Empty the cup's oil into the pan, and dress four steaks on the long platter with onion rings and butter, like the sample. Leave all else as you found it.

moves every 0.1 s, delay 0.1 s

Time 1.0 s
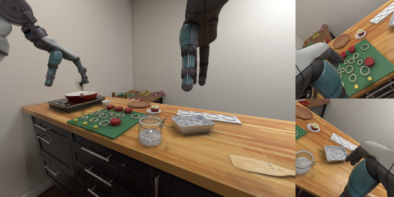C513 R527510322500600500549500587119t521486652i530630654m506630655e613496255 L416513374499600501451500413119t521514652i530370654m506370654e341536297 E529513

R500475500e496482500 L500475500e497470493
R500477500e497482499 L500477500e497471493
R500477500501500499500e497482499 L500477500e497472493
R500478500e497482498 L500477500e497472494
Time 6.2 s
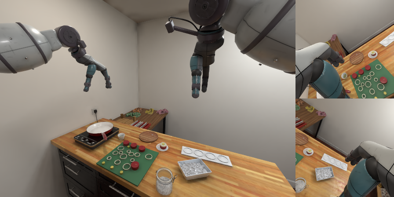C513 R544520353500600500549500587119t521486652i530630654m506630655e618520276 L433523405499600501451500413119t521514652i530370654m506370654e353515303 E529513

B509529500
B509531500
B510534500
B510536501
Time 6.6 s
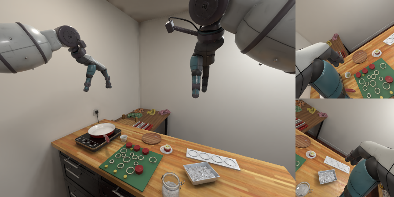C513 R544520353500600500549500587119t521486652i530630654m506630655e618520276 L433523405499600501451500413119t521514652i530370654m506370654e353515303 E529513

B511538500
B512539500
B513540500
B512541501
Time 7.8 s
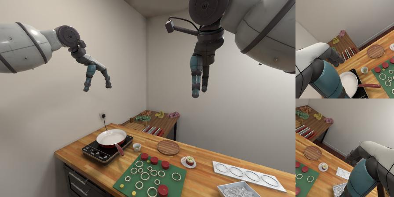C513 R544520353500600500549500587119t521486652i530630654m506630655e618520276 L433523405499600501451500413119t521514652i530370654m506370654e353515302 E529513

B510535500
B510533500
B509530501
B509528500
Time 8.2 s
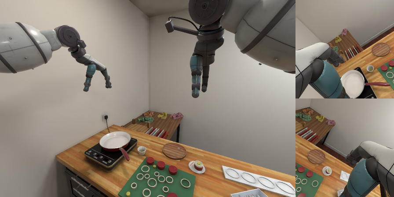C513 R544520353500600500549500587119t521486652i530630654m506630655e618520276 L433523405499600501451500413119t521514652i530370654m506370654e353515303 E529513

B507525500
B506522500
B505518501
B505515501
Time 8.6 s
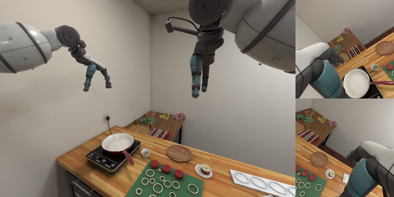C513 R544520353500600499549500587119t521486652i530630654m506630655e618520275 L433523405499600501451500413119t521514652i530370654m506370654e353515302 E529513

B504511500
B503508500
B501504500
hold
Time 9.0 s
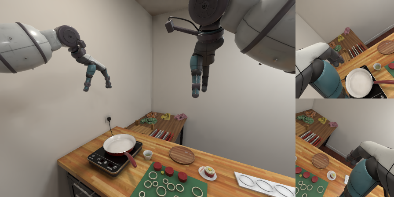C513 R544520353500600499549500587119t521486652i530630654m506630655e618520276 L433523405500600501451500413119t521514652i530370654m506370654e353515302 E529513

hold
hold
hold
hold
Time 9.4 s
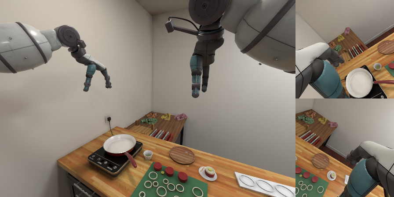C513 R544520353500600500549500587119t521486652i530630654m506630655e618520276 L433523405499600501451501413119t521514652i530370654m506370654e353515303 E529513

hold
E495509
E480532
E460564
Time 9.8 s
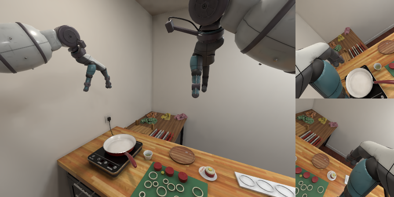C514 R543520353500600499548500588119t521486652i530630654m506630655e618519277 L432523404499600501452500412119t521514652i530370654m506370654e352515301 E529514

E443591
E437600
E446586
hold
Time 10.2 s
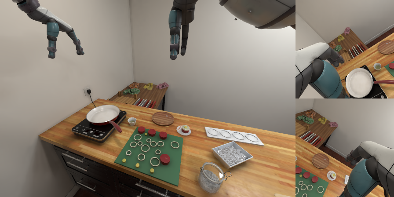C530 R520513359500600500531500595119t521486652i530630654m506630655e606513298 L401516388499600501468500405119t521514652i530370654m506370654e341508273 E518530

hold
hold
hold
hold
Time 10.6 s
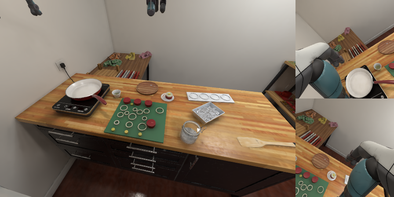C541 R504509361500600500520500598119t521486652i530630654m506630655e597508310 L382512376499600501480500402119t521514652i530370654m506370654e337503255 E512541

hold
hold
R510504499500501500500e512495492 L502508504504500499500t500498501i500502501m500502500
R522507498500503500500e526490483 L504518508508500497500t500495501i500506501m500506500
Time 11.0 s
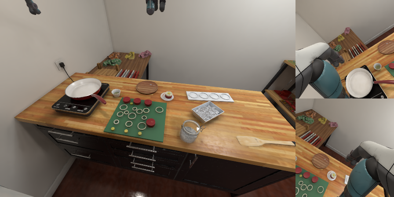C541 R504509361500600500519500598119t521486652i530630654m506630655e597508311 L382511376499600501480501402119t521514652i530370654m506370654e337503254 E512541

R537511497500505500500e540483471 L506530512512500496500t500491501i500509501m500509500
R545514496500506500500e546480463 L507536515515500495500t500490501i500509500m500511500
R546514496500506501500e545479459 L508536516515500495500t500494500m500510500
R541514496500506501500e538481461 L509534516514500495500t500495500i500504500m500505500
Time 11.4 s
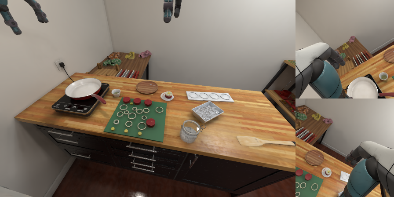C541 R519514360501600500526500597119t521486652i530630654m506630655e611502301 L384523382505598519481520404102t522503653i530381655m506381654e331523256 E512541

R539513497500506500500e532486465 L509533516514500496500t500499500i500501500m500501500e503592522
R542514497500506500500e531497470 L509539518514500496500t500493501i500505501m500502500e511593521
R546516497500506500500e531509475 L510544520514499497500t500499500i500501500
R550517496500507500500e533517476 L515547523514499498500t500497500i500501500m500501500
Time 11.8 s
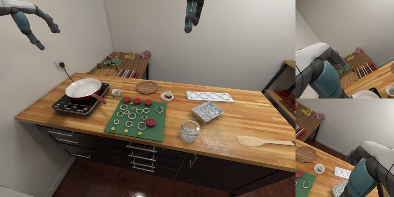C541 R535520358500600500534500594119t521486652i530630654m506630655e625497286 L388537390512592538483540410093t522498654i530385655m506385654e332560264 E512541

R554517494500507500500e533519474 L518548525514498500500t500491500i500505500m500503500
R555519491500507500500e533518470 L520551526512498502500t500500499i500501500m499500500
R555518489500508500500 L522549527509497504500t500502500m500499500
R554518487500508500500 L524548528505496507500m500499500e515525512
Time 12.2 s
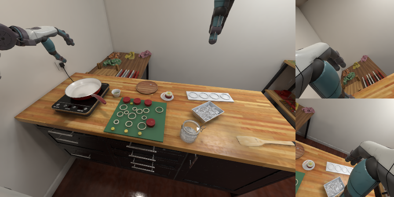C541 R556527356500600500543500590119t521486652i530630654m506630655e639505275 L395556401510583554485555418087t522494653i530388655m505387654e339587266 E512541

R554519486500508500500 L527547529502496509500e516519521
R553519484499508499500 L530545529498495512500t500501500e519514531
R553518482499508499500 L531542529494494514500e524511540
R552515479500507500500 L530535527491493516500e529509546
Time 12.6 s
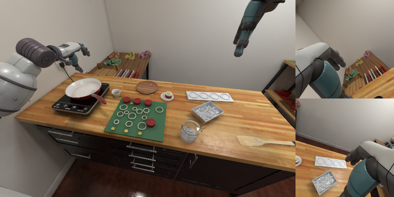C541 R581535349500600500554500584119t521486652i530630654m506630655e654514257 L407577414493584554482552417092t521498654i530386655m506386654e348596278 E512541

R551516476500507500500 L528530523490493516500e533508548
R549517473500507500500 L527527520489494516500
R548515471500508500500 L526524519488494515500
R547514469500508500500e516518452 L525524519488493515500
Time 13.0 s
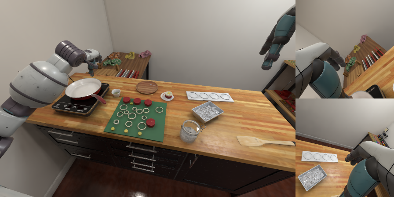C541 R599541340500600501561500579119t521486652i530630654m506630655e661521244 L416587421473587542480538409092t521498654i530386655m506386654e358599292 E512541

R546515467499507500500 L524524519488493516500
R544514465499507500500 L524525519488494516500
R544514463499507500500 L525525519489494516500
R542512462500507499500 L525525519489493516500
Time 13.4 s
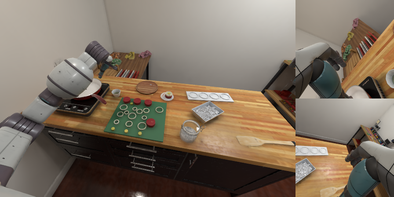C541 R617547327499600500569500572119t521486652i530630654m506630655e667529224 L425597429452584524483518403092t521498653i530386655m506386654e375600310 E512541

R541512460500507499500 L523524518490493515500
R541512460500507500500 L519520515491495513500
R541512460499507500500 L513515511493497510500
R540511459499506500500 L507508506496498506500
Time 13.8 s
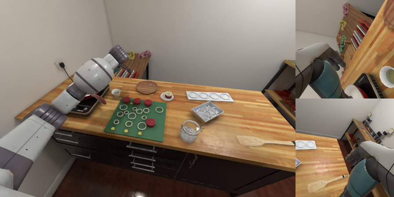C541 R636552309500600500577500564119t521486652i530630654m506630655e668540197 L433606436433574508490501401092t521498654i530386655m506386654e394599324 E512541

R539511459500506500500 L502504502
R539511460500507500500
R538511462500507500500e490520456
R532509468499506500500 L500501500
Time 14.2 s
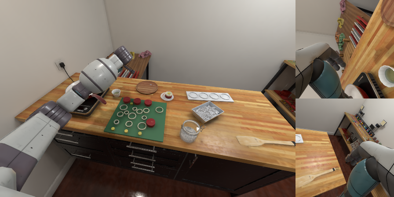C541 R651556295500600500581500558119t521486652i530630654m506630655e666546181 L434607436432573506491500400092t521498654i530386655m506386654e397599325 E512541

R525507477500504500500
R515504487
R506502495499501499500
hold
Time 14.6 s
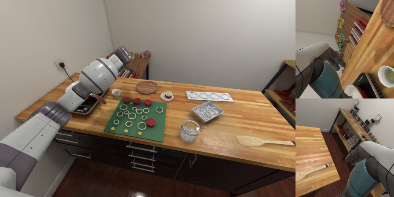C541 R660559286499600501584500554119t521486652i530630654m506630655e663552169 L434607436432573506491500400092t521498654i530386655m506386654e396599325 E512541

hold
hold
hold
L502499500
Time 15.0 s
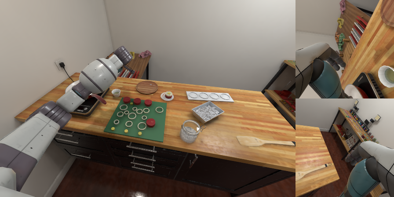C541 R660559286500600500584500554119t521486652i530630654m506630655e663551169 L434607436432573506491500400092t521498654i530386655m506386654e397599325 E512541

L505500501501501500500e499495502
L510502503e497491504
L513503504501502500500e497488505
L517505504501503500500e498486506
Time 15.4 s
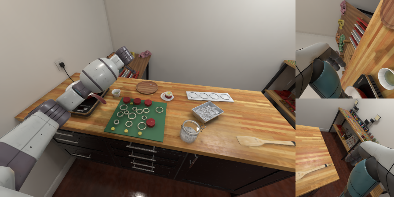C541 R660558286500600500584500554119t521486652i530630654m506630655e663551169 L436607437432573508490501401092t521498654i530386655m506386654e396597326 E512541

L519505504502504500500e497482507
L519508503501503500500e496479507
L518512503501503500500e495477508
L515513503501503499500e494474507
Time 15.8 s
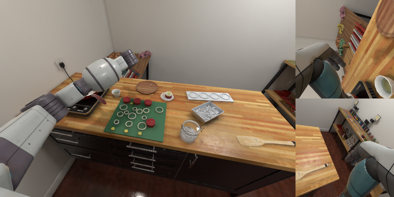C541 R660559286500600499584500554119t521486652i530630654m506630655e663551169 L444610438432572512485502401092t521498654i530386655m506386654e395590329 E512541

L510517501e493474506
L505518500500501499500e493473505
L500520499e492473505
L494521499499500499500e491473503
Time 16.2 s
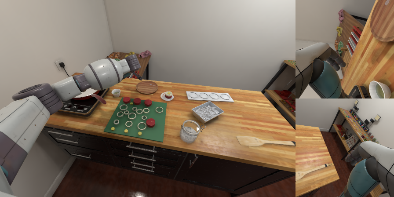C541 R660559286500600499584500554119t521486652i530630654m506630655e663551169 L448617439432572514483503402092t521498654i530386655m506386654e393580331 E512541

L489521499499499499500e491474502
L485520498499497499500e492475501
L482520497499497499500e492477501
L481517496499497499500e492480500
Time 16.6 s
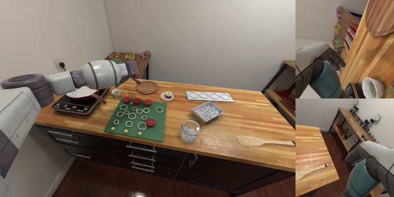C541 R660559286500600500584500554119t521486652i530630654m506630655e663551169 L443626438432572511485502401092t521498654i530386655m506386654e390569333 E512541

L481514496499497499500e493483499
L483511497499497499500e495486499
L486508498499497499500e496489500
L490507498e497493500
